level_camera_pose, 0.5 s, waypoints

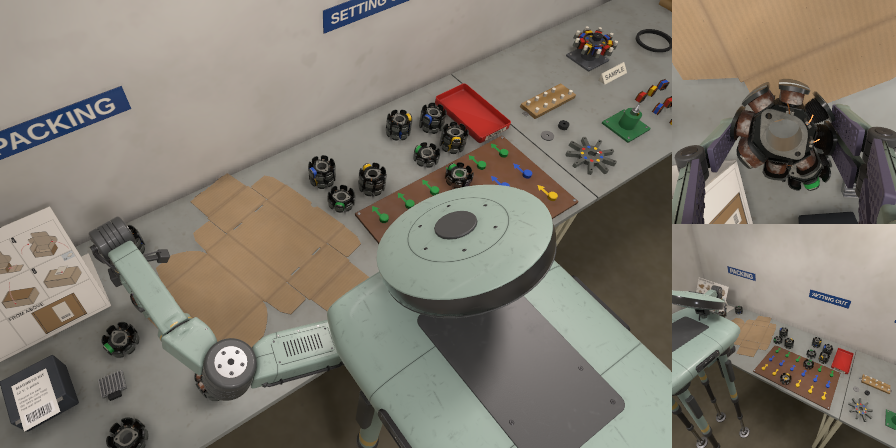R -457 1119 580, -1 100 0, 45 0 -89, 81. Base. Camera 1225, 0 82 58, 100 0 0
R386780395499600500545500411081 B500500500

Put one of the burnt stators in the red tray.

R419778427500600500561500421072
